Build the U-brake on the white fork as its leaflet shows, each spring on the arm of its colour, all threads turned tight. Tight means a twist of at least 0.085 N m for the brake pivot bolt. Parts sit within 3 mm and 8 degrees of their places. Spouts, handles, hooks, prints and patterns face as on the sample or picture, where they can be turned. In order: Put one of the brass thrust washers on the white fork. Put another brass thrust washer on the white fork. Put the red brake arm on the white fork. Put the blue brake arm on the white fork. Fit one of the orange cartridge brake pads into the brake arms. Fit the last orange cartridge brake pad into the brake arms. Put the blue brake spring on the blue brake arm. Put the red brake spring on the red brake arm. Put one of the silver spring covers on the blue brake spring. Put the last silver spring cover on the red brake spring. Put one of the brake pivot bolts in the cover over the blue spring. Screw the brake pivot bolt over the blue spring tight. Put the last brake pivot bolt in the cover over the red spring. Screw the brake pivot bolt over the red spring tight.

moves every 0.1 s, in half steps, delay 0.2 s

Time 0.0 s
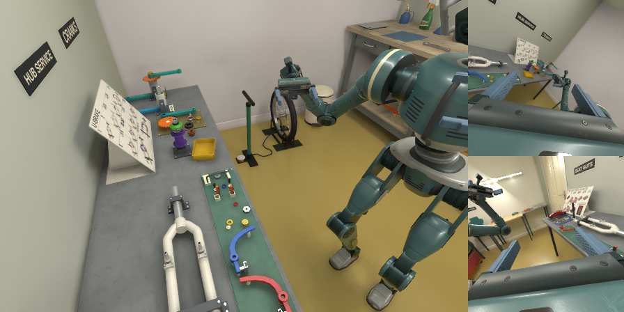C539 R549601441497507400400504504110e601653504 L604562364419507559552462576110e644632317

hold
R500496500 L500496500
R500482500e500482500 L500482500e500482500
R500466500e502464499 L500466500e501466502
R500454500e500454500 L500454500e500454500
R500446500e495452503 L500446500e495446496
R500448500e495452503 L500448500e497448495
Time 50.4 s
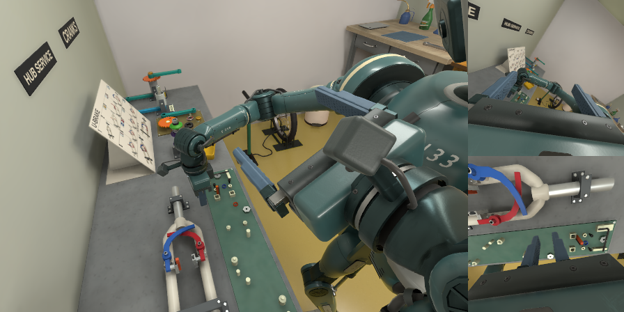C539 R470645379500600500446500584025e522596434 L512540313457507590582462542110e524610252

R525518584501410497500
R521520570501410497500
R517522556500412500500
R510522538500422500500
R507522522502436499500
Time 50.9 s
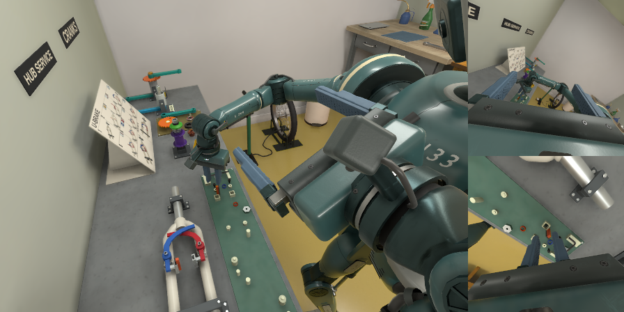C539 R476650400500600500402500519025e535592448 L512540313457507590582462542110e524610252

R502520511500460500500
R499516503500482500500
R500510500500494500500
R499506498
hold
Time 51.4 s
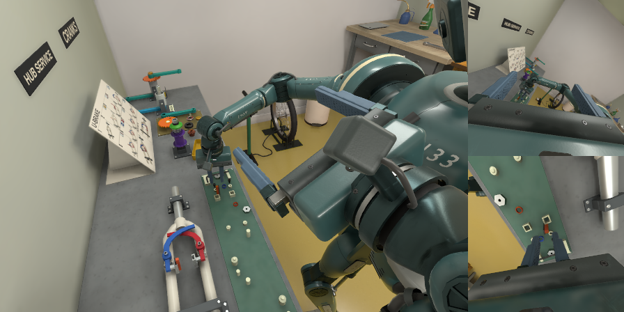C539 R477655403500600500401500486025e537592449 L512540313457507590582462542110e524610252

hold
hold
R502510499500498500500
R501522497
R500532500
R500532500
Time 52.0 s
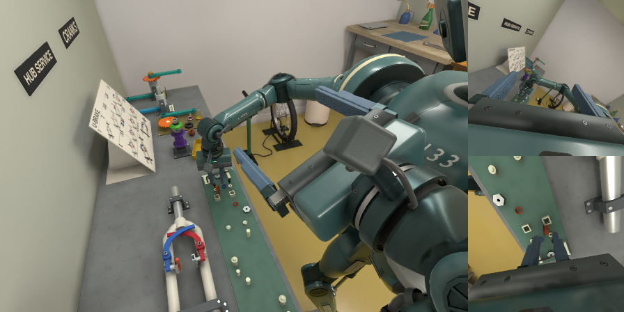C539 R477657403500600500401500485025e536593449 L512540313457507590582462542110e524610252

R500526500
R500516500
R500508500
R500504500
hold
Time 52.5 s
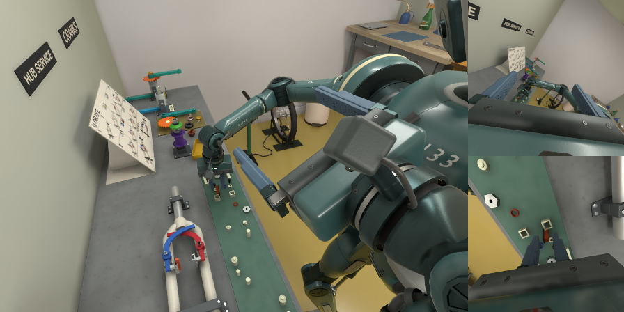C539 R477663403500600500401500485025e536595448 L512540313457507590582462542110e524610252

hold
R500500500500500500475
hold
hold
hold
hold
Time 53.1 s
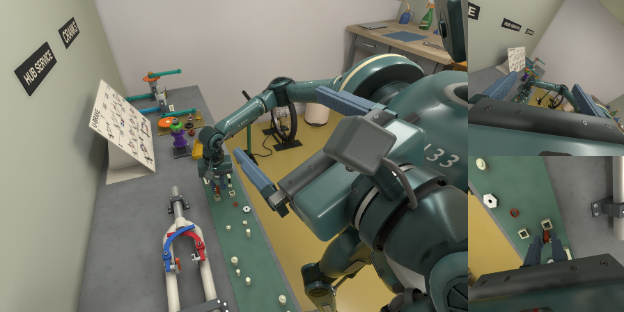C539 R477663403500600500401500485012e536595448 L512540313457507590582462542110e524610252

hold
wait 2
R499488498500498500500
R498474494
R496458474500496500500
R488448448
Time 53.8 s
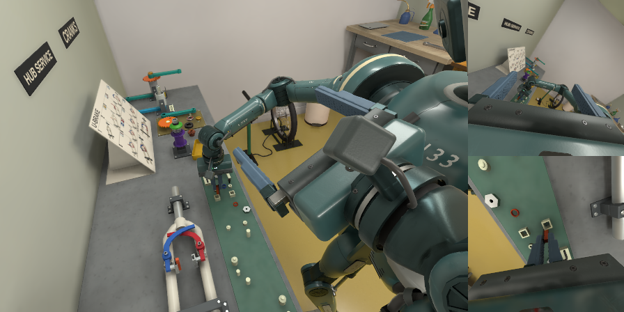C539 R477661402500600500401500484010e536594448 L512540313457507590582462542110e524610252

R483448425500494500500
R481454410
R481462403500496500500
R478468402500496500500
R480472401500496500500
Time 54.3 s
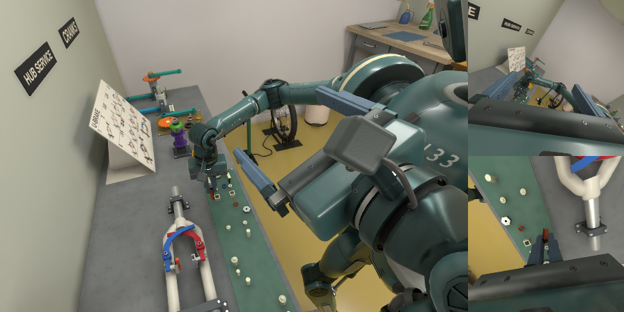C539 R473648383500600500402500480010e525594438 L512540313457507590582462542110e524610252

R479472400500496500500
R479474400498496501500
R478478398498494501500
R478480398
R479484400500496500500
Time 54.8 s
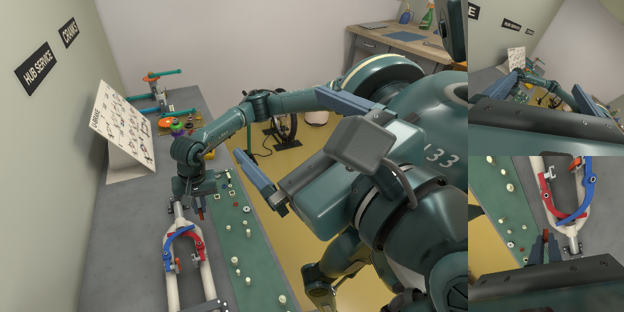C539 R468641356500600500403500476010e512593418 L512540313457507590582462542110e524610252

R482488412501494502500
R485496429501494502500
R491506456498496501500
R495512482498496501500
R498512497
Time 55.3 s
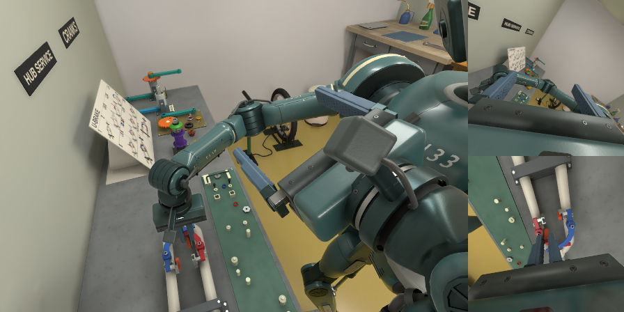C539 R464639335500600500404500472010e506591398 L512540313457507590582462542110e524610252

hold
hold
hold
hold
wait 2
R506506494
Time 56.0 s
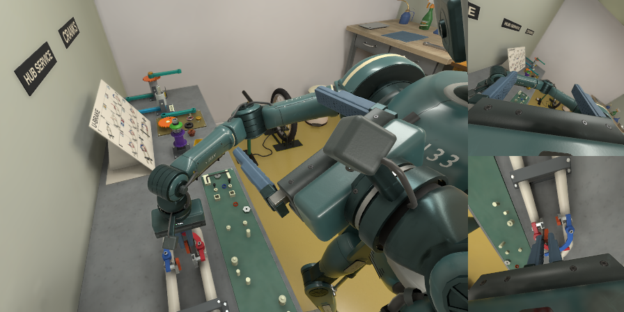C539 R464641335500600500404500471010e506591398 L512540313457507590582462542110e524610252

R508510490502502499500
R508512490
R504514495
R501518497
R500518500
R500518500
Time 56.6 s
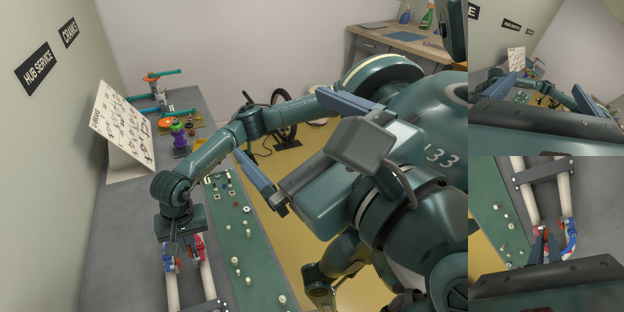C539 R465644333500600501404500472010e506593396 L512540313457507590582462542110e524610252

R500520500
R501518502
hold
hold
hold
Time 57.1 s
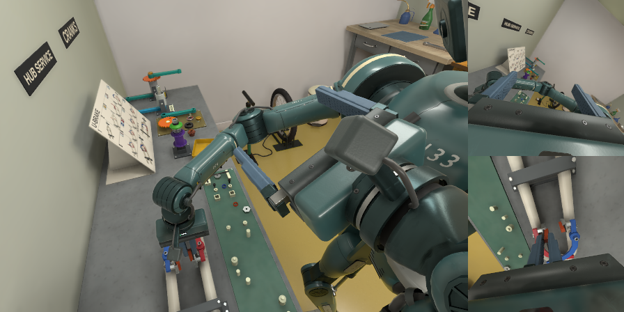C539 R465648333500600500404500472010e507594396 L512540313457507590582462542110e524610252

R499514503
R499522503
R501530502
R501532502
R501532502
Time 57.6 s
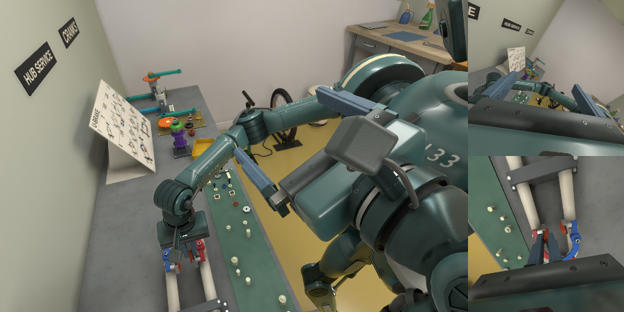C539 R465650333500600500404500472010e507596396 L512540313457507590582462542110e524610252

R501530502
R501522502
R501516502
hold
hold
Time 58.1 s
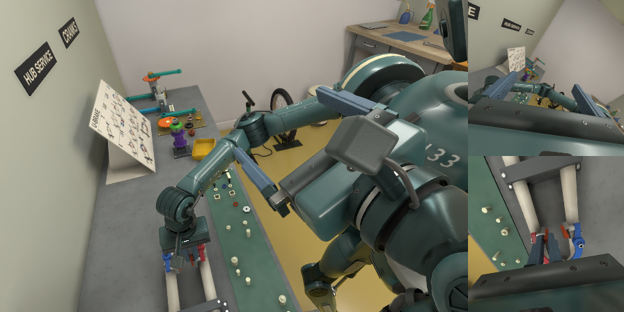C539 R465654333500600501404500472010e507597395 L512540313457507590582462542110e524610252

R501508502
R501502502497500499510
R501500502497500499509
hold
R500500500500500500500
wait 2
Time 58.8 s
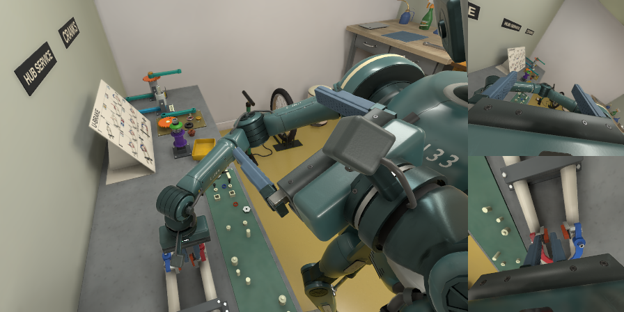C539 R465654333500600500404500471019e508597396 L512540313457507590582462542110e524610252

hold
R500486500
R500474504497504499500
R507472522489522498500
R513478546479540497512
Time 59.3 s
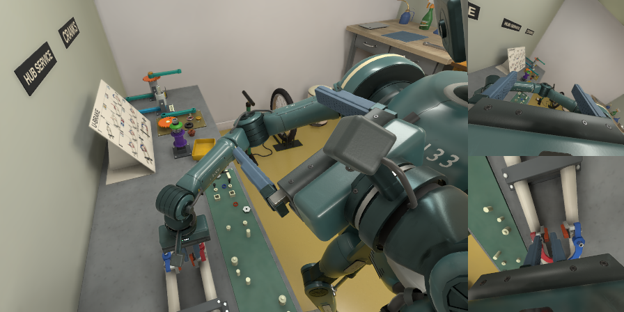C539 R465652334500600500404500472019e507596396 L512540313457507590582462542110e524610252

R520488575475546497500
R524494594476542499500e553526620
R526500600478538500500
R525502603482534502500
R523504604485530502500
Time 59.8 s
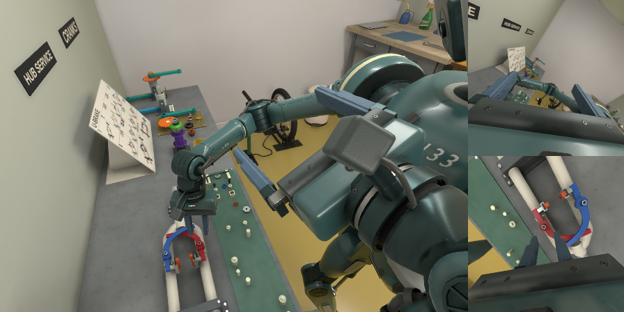C539 R470648353498598479400500509031e518601424 L512540313457507590582462542110e524610252

R523506604485528502500
R523510604485528502500
R523512604486528504500
R523514604485528507500
R522518602485530507500
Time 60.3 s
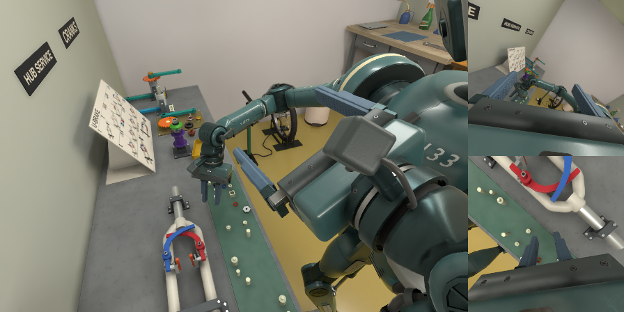C539 R476650381488594468407500536031e540598449 L512540313457507590582462542110e524610252

R522524602484534508500
R517530598483536511500
R513538584483540514500
R509544566484540515500
R504538536489528512500
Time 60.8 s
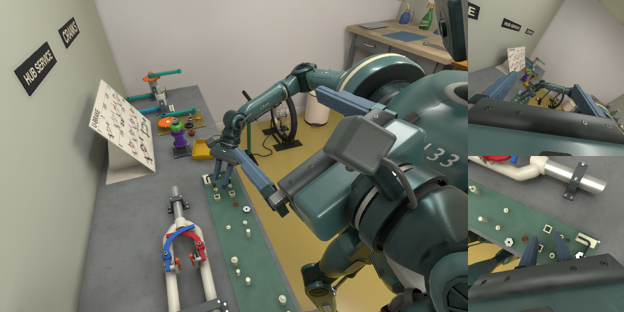C539 R481657407468586461423500564031e562587462 L512540313457507590582462542110e524610252

R501526513494516506500
R498516501
R498508501
hold
hold
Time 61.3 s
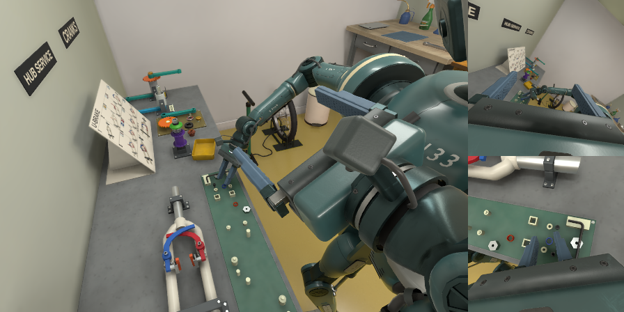C539 R481664412458582462433500574031e565585463 L512540313457507590582462542110e524610252

hold
R497510499
R494518499
R496526500
R497528502
R498524501
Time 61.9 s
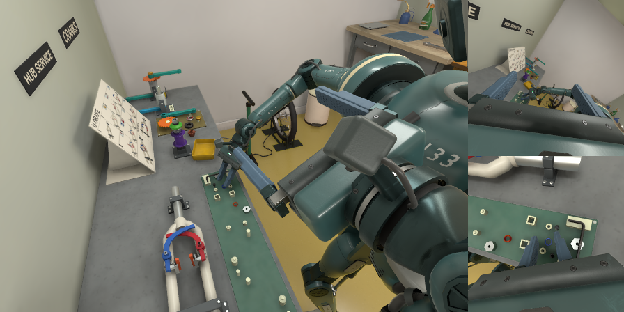C539 R480667412458582462433500574031e564588463 L512540313457507590582462542110e524610252

R498516501
hold
hold
R500500500
R500502500500500500482
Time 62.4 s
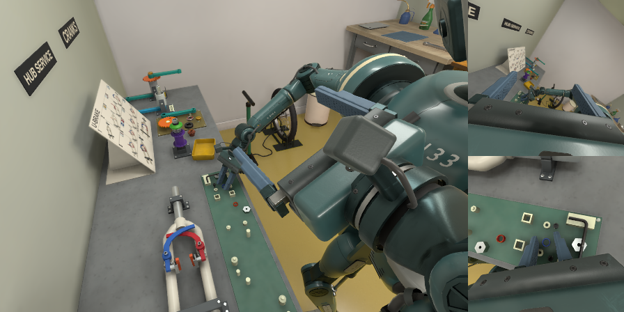C539 R480671412458582462433500574031e563590462 L512540313457507590582462542110e524610252

hold
R500500500
hold
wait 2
R499488498
R498474494500496500500
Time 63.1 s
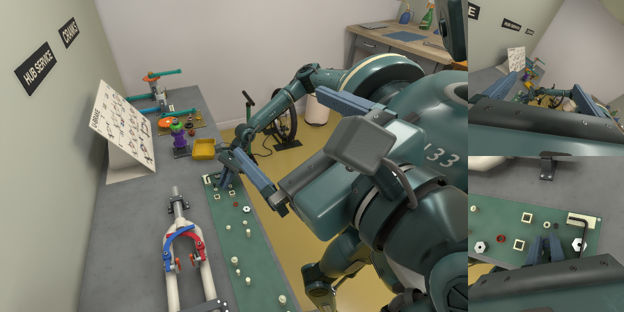C539 R480671412458582462433500574016e563590462 L512540313457507590582462542110e524610252

R490458478500488500500
R482448457500482500500
R471448436500480500500
R463454419500480500500
R459460413500482500500
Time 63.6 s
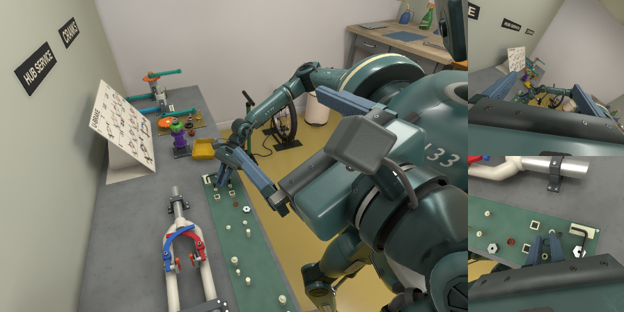C539 R477662405461582458426500568016e560591461 L512540313457507590582462542110e524610252

R459464413498486501500
R457466411498486501500
R457470411500486500500
R456472409500486500500e428522446
R455476408500488500500
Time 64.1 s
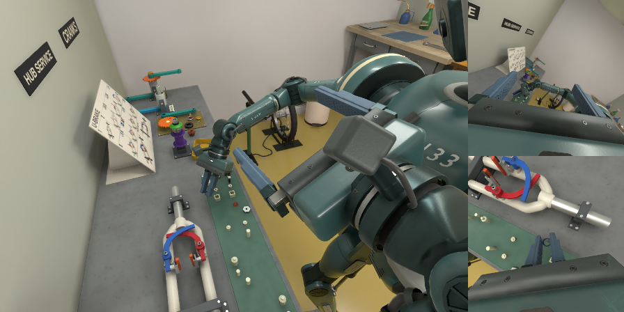C539 R467651382468582452417500555016e544601450 L512540313457507590582462542110e524610252

R456476409500488500500
R458478408500486500500
R456480409500486500500
R455482408500486500500
R455482408500484500500
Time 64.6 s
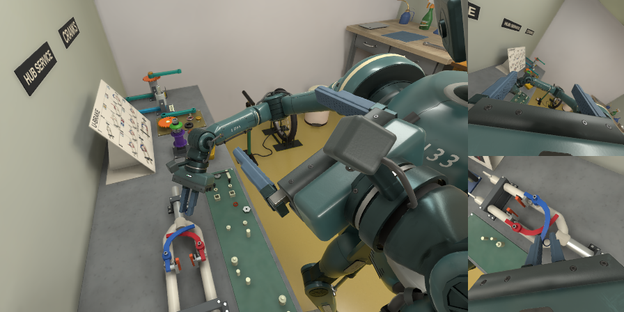C539 R455645358475582449410500545016e525604432 L512540313457507590582462542110e524610252

R458484408501482502500
R464492421501478502500
R472498437498478501500
R485504465498484501500
R493510485500492500500
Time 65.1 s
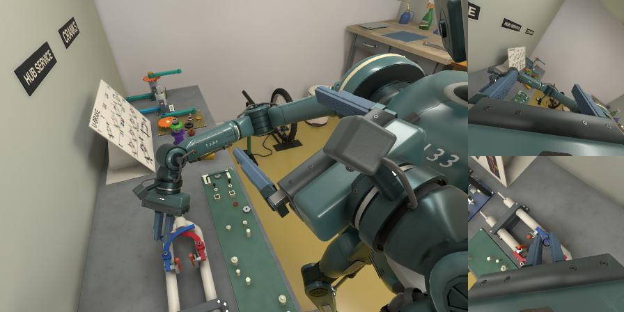C539 R445641335484582445404500528016e512601410 L512540313457507590582462542110e524610252

R499510498
R500506500
hold
hold
hold
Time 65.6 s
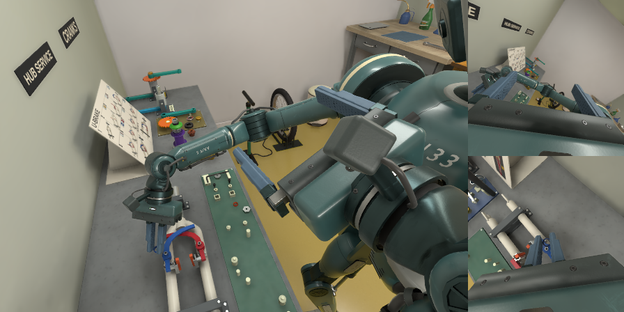C539 R444643332487582444403500523016e511601407 L512540313457507590582462542110e524610252

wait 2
R507508507
R513518513
R513528513
R509530511
R506530506
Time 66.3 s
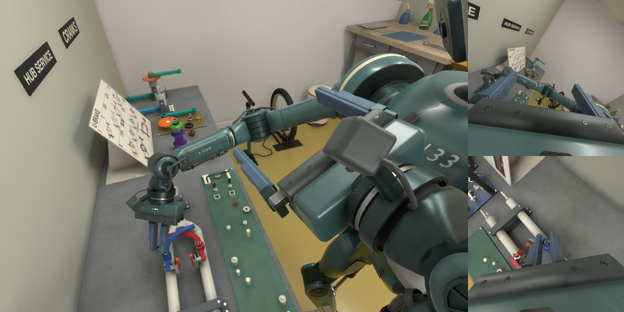C539 R445646333487582444403500523016e513603409 L512540313457507590582462542110e524610252

R502524503
R501520502
R502516499
R502510499
R500506500
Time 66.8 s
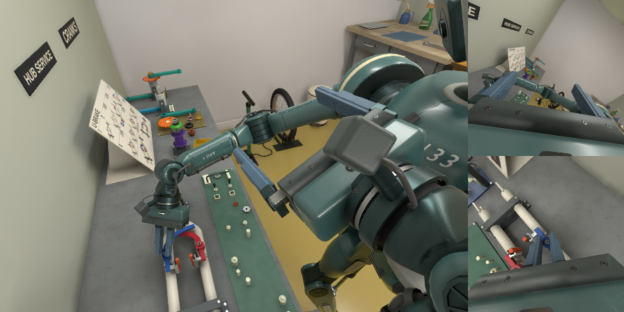C539 R446652335487582444403500523016e514606409 L512540313457507590582462542110e524610252

hold
hold
hold
R499498498500500500507
hold
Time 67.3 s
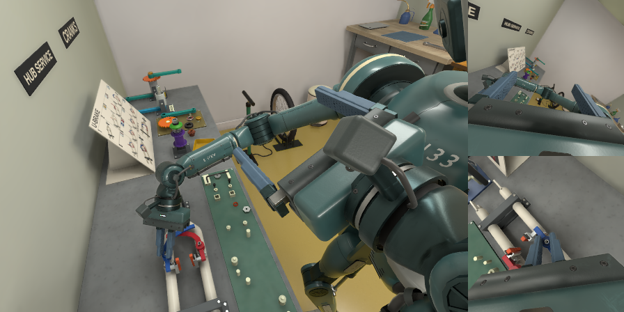C539 R446654334487582444403500523016e515606409 L512540313457507590582462542110e524610252

R500500500
hold
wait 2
R503490505497500502500
R509482511494502502500
R528482532490502504500
